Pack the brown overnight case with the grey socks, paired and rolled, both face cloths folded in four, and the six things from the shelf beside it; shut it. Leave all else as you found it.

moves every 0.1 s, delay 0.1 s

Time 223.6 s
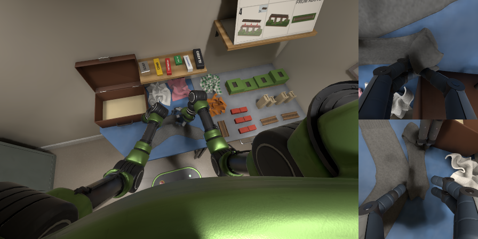C566 R495716349439577517471458586045t500468646i512531646m488530647e549658272 L454730349494597524403500477000t500506642i512493645m488494644e452655259

L493499499502500500500
L493499498
L493499498
L493499498501500501500
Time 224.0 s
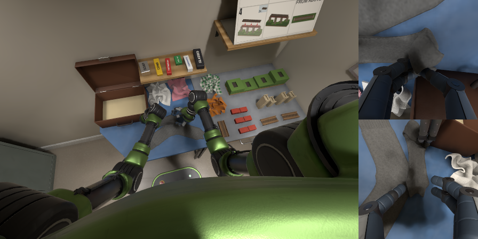C566 R495716349439577517471458586045t500468646i512531646m488530647e549658272 L452730349494596526403500477000t500506642i512493645m488494644e451656258

L492498498502500501500
L492498498
L492498498502499500500
L493499498
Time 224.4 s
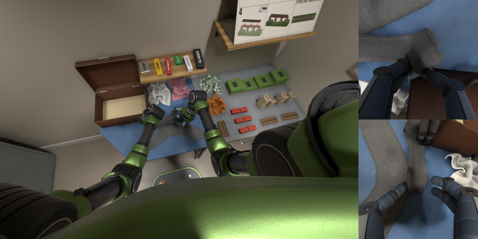C566 R495716349439577517471458586045t500468646i512531646m488530647e549658272 L449730349494596527403500477000t500506642i512493645m488494644e450656256

L492499497502499501500
L492498497
L492498497
L493498497501500500500
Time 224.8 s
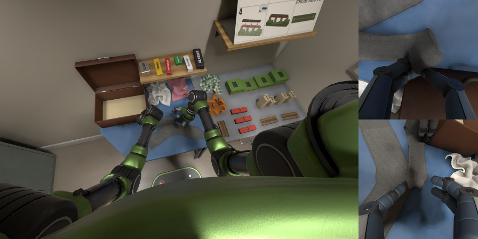C566 R495716349439577517471458586045t500468646i512531646m488530647e548658272 L447730348493595529403500476000t500505642i512493645m488494645e449657254

L501499499500500500500i500517491
hold
hold
hold
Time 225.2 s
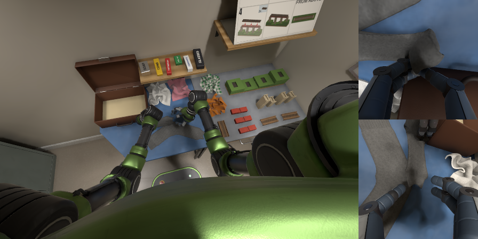C566 R495716349439577517471458586045t500468646i512531646m488530647e549658272 L446730348493595529403500476000t500505641i512493645m488494645e449657254

hold
hold
L502503499504500501500
L505507499508500502500
L506510498510500502500
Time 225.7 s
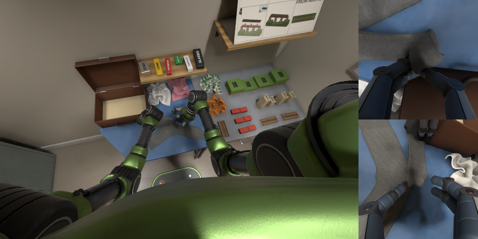C566 R495716349439577517471458586045t500468646i512531646m488530647e549658272 L447730348492595531403500476000t500505641i512493645m488494645e449657254

L507509499510500502500
L506507499510501502500
L505505500511501502500
L504504501511500503500
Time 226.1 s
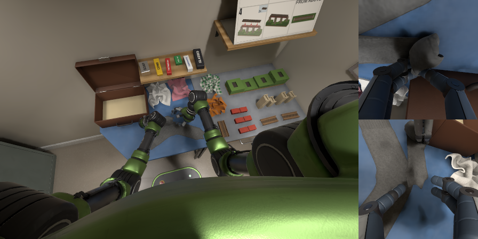C566 R495716349439577517471458586045t500468646i512531646m488530647e549658273 L449733349490590542403500476000t500505641i512493645m488494644e449657251

L503503502511500502500
L502502502
L501502501504500501500i500517492
hold
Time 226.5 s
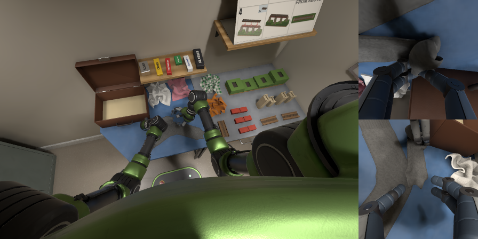C566 R495716350439577517471458586045t500468646i512531646m488530647e548658273 L450733350488585551403500476000t500505641i512493644m488494644e449658248

hold
hold
R500498500500503499500 L500501500500501499500
R499497501499506498500 L500501500500501498500
R498496502499511497500 L500501500500501497500
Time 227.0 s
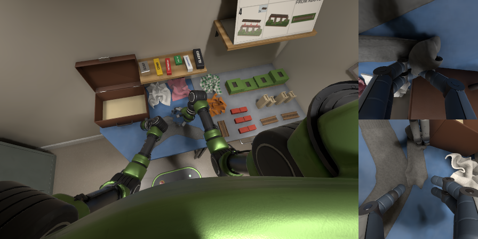C566 R495716350439577517472458586045t500468646i512531646m488530647e548658273 L450733350487584552403500476000t500505641i512493644m488494644e449658248

R497495504499514496500 L499501500500501497500
R497494504499517495500 L499501499500502496500
R496494505499519494500t500501500 L499500499499502496500
R495494505498520494500i500499501m500499500 L499500499499503496500
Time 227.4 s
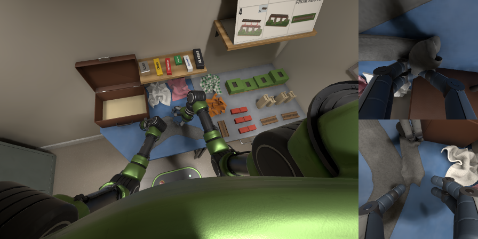C566 R495715351446580525483461590045t500468646i512531646m488530647e549658271 L450733350491585552403504478000t500505641i512493645m488494644e448658246

R495494506498520494500 L499500499500503496500
R495494506498520494500i500499500 L499500499500503496500
R494494506498520494500t500501500 L499499499500502495500
R494494506499520494500i500499500m500499500 L499499499499502495500
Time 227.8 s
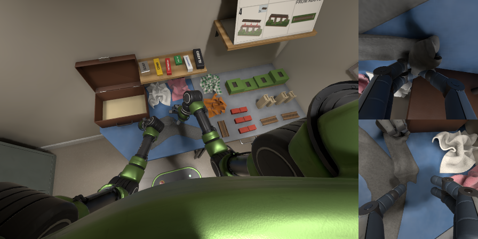C566 R494713353459584534502463593044t500469646i512530647m488530647e548658270 L450733350497585552402508481000t500505641i512493645m488494644e447658244

R493494506499520493500 L499499499500502496500
R493494506499520493500 L500499499500502496500
R492494506498520494500t500502500i500499500m500499500 L499499499500502496500
R492494507498520494500t500501500 L499499499500502495500
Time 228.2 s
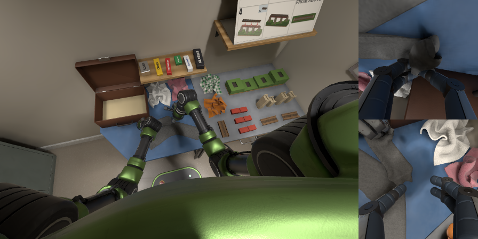C566 R492712356475588541521464591042t500470646i512529647m488529647e547658271 L450733350502585552402513483000t500505641i512493645m488494644e447658243

R492495506498520494500 L499499500500503495500
R492495507498519494500 L500498500500503496500
R492495507499519494500i500499500 L500498499500502496500
R492495507498519496500 L500499499500502496500
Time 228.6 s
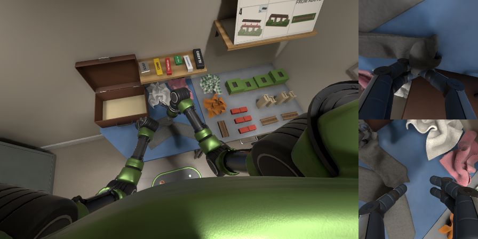C566 R489710359492590543540464584041t500471646i512529647m488529647e544658275 L450732350509585551403518486000t500505641i512493645m488494644e446659242

R491495507498519499500 L500499499500502496500
R490495507497519503500 L499499499500502496500
R488495507497518507500 L499498499500502496500
R487495507496518510500 L499498499500502495500
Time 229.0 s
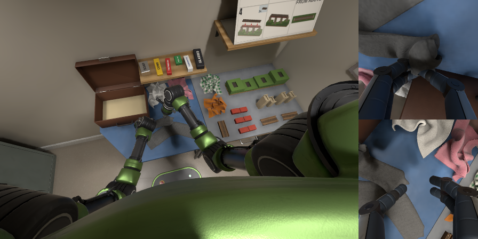C566 R486708361503591541557465574040t500471646i512528647m488529647e541657279 L450732349514585551403523488000t500505641i512493645m488494644e446659241

R484494507496518511500 L500498499500503495500
R481494507496518511500 L500499499500503496500
R478495507497518511500 L500499499500503496500
R476496505497518510500 L500499499500502496500
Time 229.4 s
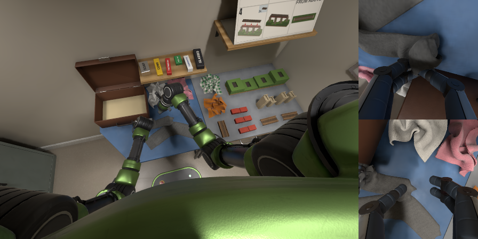C566 R481707364501593536575476561040t500471646i512528647m488529647e539656281 L450732349520584550404528491000t500505641i512493645m488494644e445659239

R474495505497518511500 L499498499500502496500
R472496504497517511500 L499498499500502496500
R470497503496517511500 L500498499499502496500
R466498501496515510500 L500499499499502495500
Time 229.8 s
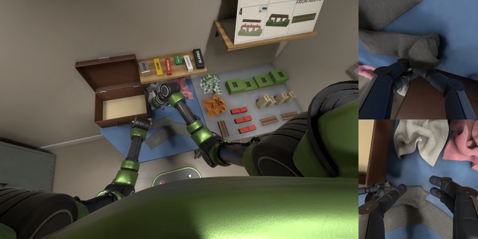C566 R472706366497595532589488544040t500471646i512528647m488529647e537655283 L449731349525583550406533493000t500505641i512493645m488494644e445659239

R460499499496513510500 L500499499500502495500
R451501496495509510500 L499499499500502496500
R447504494495506509500 L499498499500502496500
R459510495493504506500 L499498499500502496500
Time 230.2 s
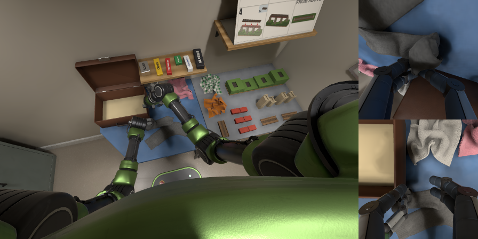C566 R459706366491596528596501530040t500471646i512528647m488529647e533653286 L449731349531582548407538495000t500505641i512493645m488494644e445659239

R477519498492502503500 L500499499500502496500
R492526499492501501500 L500499499500502497500
R499528500494500500500 L501499499500502498500
R501520500496500500500
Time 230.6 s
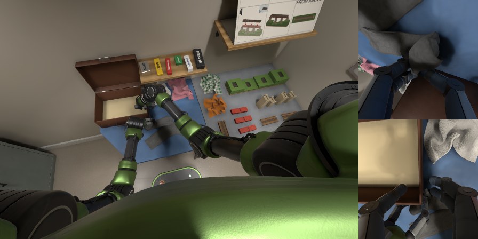C566 R448711365487597520596508526040t500471646i512528647m488529647e527650292 L449731349536580548409542497000t500505641i512493645m488494644e445659239

hold
hold
hold
hold
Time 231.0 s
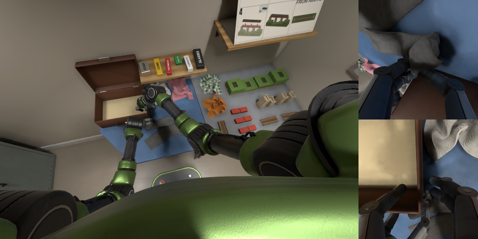C566 R448717365487598516596509525040t500471646i512528647m488529647e526649294 L449731349537580547410543498000t500505641i512493645m488494644e445659238

hold
R501500499
hold
hold
hold
R501499499
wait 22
Rt500502500i500498500m500498500
Rt500504499i500497499m500497499
Rt500501500i500499500m500499500
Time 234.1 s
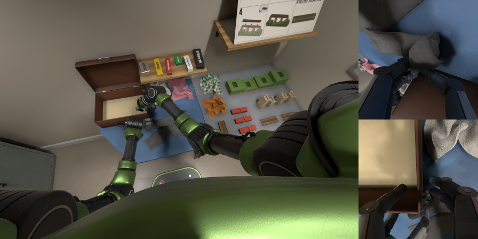C566 R448717365487598516596509525039t500472646i512527647m488528647e526649294 L449731349537580547410543498000t500505641i512493645m488494644e445659239

Rt500504499i500497499m500497499
Rt500501500i500500501m500500501
Rt500502500i500498500m500498500
Rt500511497i500491498m500491498
Rt500502500i500497500m500496500
Rt500508497i500493498m500493498
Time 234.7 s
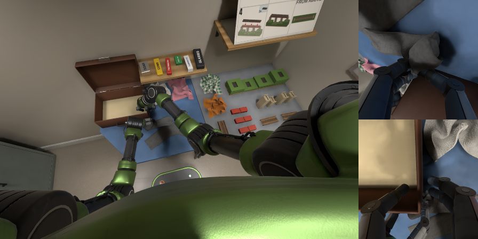C566 R448717365487598516596509525030t500477645i512524646m488524646e526649294 L449731349537580547410543498000t500505641i512493645m488494644e445659239

Rt500496502i500502501m500501501
Rt500498502i500500501m500500501
R501500499t500499501i500500501m500500501
Rt500499501i500500501m500500501
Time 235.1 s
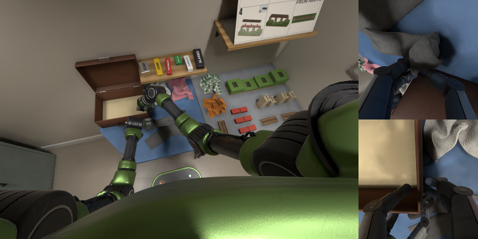C566 R448717365487598516596509525025t500479645i512520646m488520646e526649294 L449731349537580547410543498000t500505641i512493645m488494644e445659239

Rt500505499i500497499m500497499
Rt500500501i500499500m500499500
Rt500503499i500497499m500497499
Rt500510496i500491497m500491497
Rt500501500i500500501m500500501
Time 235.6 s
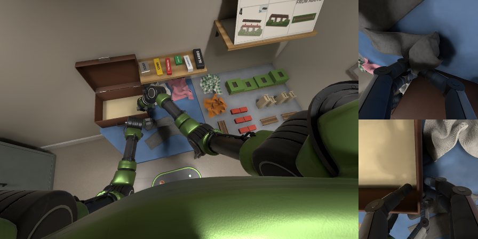C566 R448717365487598516596509525020t500481645i512518646m488518646e526649294 L449731349537580547410543498000t500505641i512493645m488494644e445659239

Rt500507498i500495499m500496499
Rt500496502i500503502m500503502
Rt500505499i500495499m500495499
Rt500499502i500499501m500499501
Rt500506498i500495498m500495498
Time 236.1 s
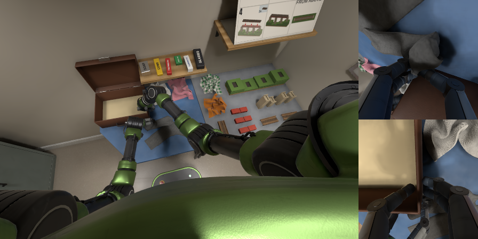C566 R448717365487598516596509525013t500485644i512515646m488516646e526649294 L449731349537580547410543498000t500505641i512493645m488494644e445659239

Rt500497502i500501501m500501501
Rt500502499i500498499m500498499
R501500499t500508497i500492498m500493498
Rt500519491i500485494m500485494
Rt500522488i500481492m500482492
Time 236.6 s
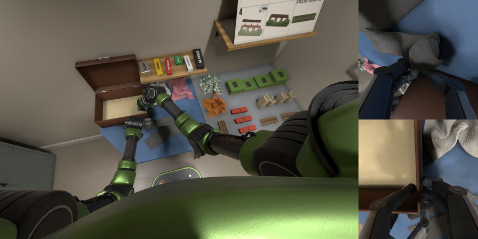C566 R448717365487598516596509525006t500489644i512512646m488512645e526649294 L449731349537580547410543498000t500505641i512493645m488494644e445659239

Rt500516491i500484493m500486494
Rt500519489i500482492m500484493
Rm500483492
Ri500482491
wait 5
R501500499
R501501499
R501502499
R501503499
R500504499
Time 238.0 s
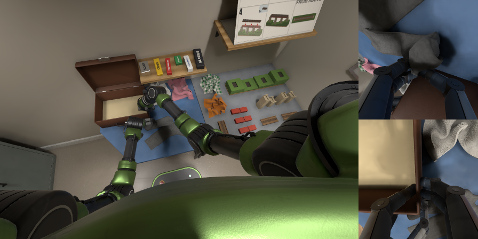C566 R448717365487598516596508525000t500493642i512510645m488509644e526649294 L449731349537580547410543499000t500505641i512493645m488494644e445659239

R501505499
hold
R501506499
R501507499
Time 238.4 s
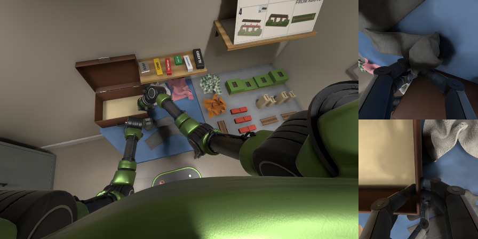C566 R448718365487598517596509525000t500493642i512510645m488509644e525649294 L449731349537580547410543499000t500505641i512493645m488494644e445659239

R500500500
R500500499
R500500499
hold
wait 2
